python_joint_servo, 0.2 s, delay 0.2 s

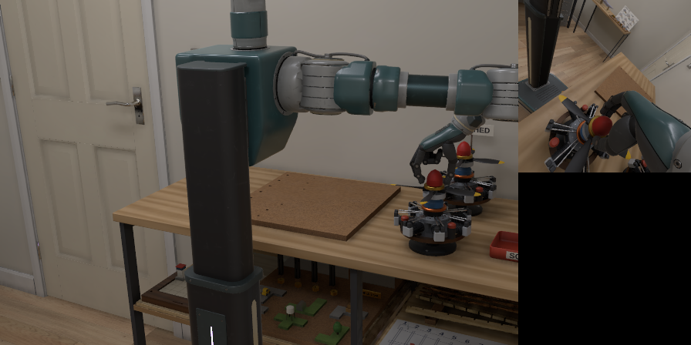R joints 82 78 -95 101 124 -73 -87, 407 -291 180, -1 1 -100, -19 98 1, 44, tips 15 17 125, 23 76 125, 7 76 125, -10 40 66, -21 40 60. Torso joints 781. Base. Camera -1102 -712 695, 82 49 -30, 50 -86 -5
arm.servo_j([1.428, 1.367, -1.662, 1.767, 2.170, -1.266, -1.526])
arm.gripper.move(0.044)
arm.move_thumb(0.015, 0.017, 0.125)
arm.move_index(0.023, 0.076, 0.125)
arm.move_middle(0.007, 0.076, 0.125)
arm.move_ring(-0.010, 0.040, 0.066)
arm.move_little(-0.021, 0.040, 0.060)
torso.move(0.781)
base.move(0.000, 0.000, 0.000)

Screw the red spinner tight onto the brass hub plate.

arm.servo_j([1.564, 1.115, -1.795, 1.644, 2.079, -1.723, -2.198])
arm.gripper.move(0.043)
arm.move_middle(0.007, 0.075, 0.125)
torso.move(0.776)
